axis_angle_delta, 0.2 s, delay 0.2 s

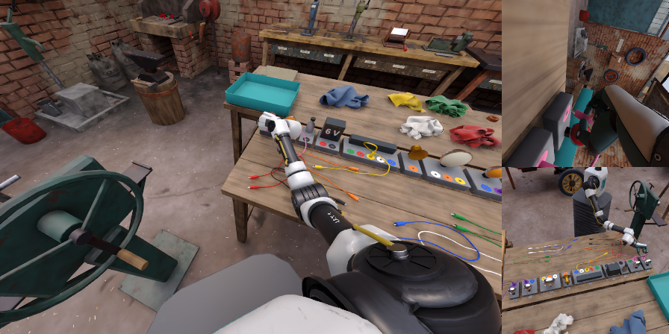R 731 -412 866, 73 -50 -47, 57 82 3, 2, tips 20 34 106, 18 57 108, 6 45 63, -10 43 56, -22 42 51. Base. Camera 101 -36 1391, 57 -27 -78, -39 -92 3

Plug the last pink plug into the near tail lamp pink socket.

position: 0.3 -0.4 0.2; rotation: -0.91 0.41 0.00 6.8; gripper: 0.0; thumb: 0.0 1.3 -0.7; index: 0.2 -1.1 -0.7; middle: 0.0 0.0 0.0; ring: 0.0 0.0 0.0; little: 0.0 0.0 0.0
base: 0.0 0.0 0.0
